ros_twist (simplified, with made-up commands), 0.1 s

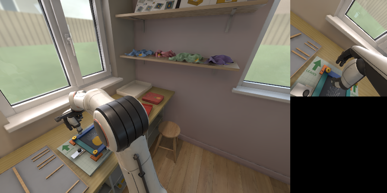R 705 65 909, 0 0 -100, 96 28 0, 61, tips 21 25 177, 33 109 178, 9 106 177, -14 57 94, -30 56 84. Base. Camera 8 95 1452, 64 -59 -49, -68 -73 0

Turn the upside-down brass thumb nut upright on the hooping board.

twist: {linear: {x: 0.000, y: 0.000, z: 0.000}, angular: {x: 0.00, y: 0.00, z: 0.00}}
gripper: {position: 0.080}
thumb: {thumb_x: 0.004, thumb_y: -0.133, thumb_z: -0.012}
index: {index_x: -0.036, index_y: 0.129, index_z: -0.016}
middle: {middle_x: -0.001, middle_y: -0.159, middle_z: -0.257}
ring: {ring_x: 0.000, ring_y: 0.000, ring_z: 0.000}
little: {little_x: 0.000, little_y: 0.000, little_z: 0.000}
cmd_vel: {linear: {x: 0.000, y: 0.000}, angular: {z: 0.00}}
